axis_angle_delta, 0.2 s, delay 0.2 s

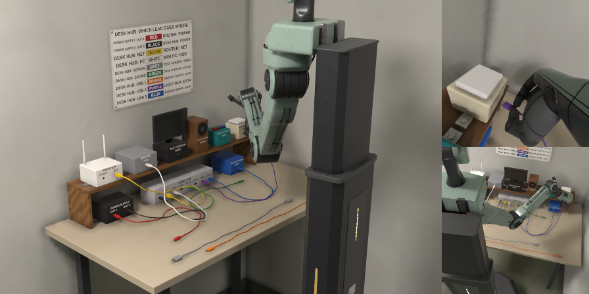R 570 -552 952, 30 -5 -95, -11 -99 2, 0, tips 25 42 128, 25 67 130, 8 55 74, -13 52 66. Base. Camera -857 1599 1760, 57 -76 -32, -80 -60 0

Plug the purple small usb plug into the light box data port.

position: 0.5 -0.2 0.3; rotation: 0.06 0.97 0.25 4.0; gripper: 0.1; thumb: 0.1 0.9 -0.5; index: 0.1 -1.0 -0.5; middle: 0.0 0.0 0.0; ring: 0.0 0.0 0.1
base: 0.0 0.0 0.0
